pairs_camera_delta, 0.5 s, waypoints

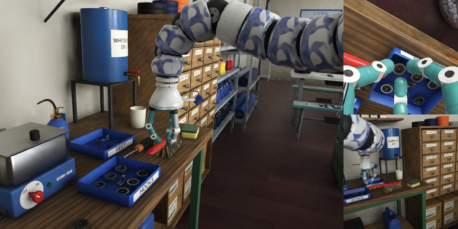R -18 69 780, -3 96 27, -41 23 -88, 19, tips 0 -18 146, 15 8 146, -15 8 146. Camera 412, 4 -96 -28

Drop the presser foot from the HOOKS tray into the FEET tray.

position x=-104 y=+47 z=-12 rotation rx=+0.6 ry=-2.0 rz=-0.1 grip=+2 thumb thumb_x=+0 thumb_y=-1 thumb_z=+0 index index_x=+1 index_y=+1 index_z=+1 middle middle_x=-1 middle_y=+1 middle_z=+1
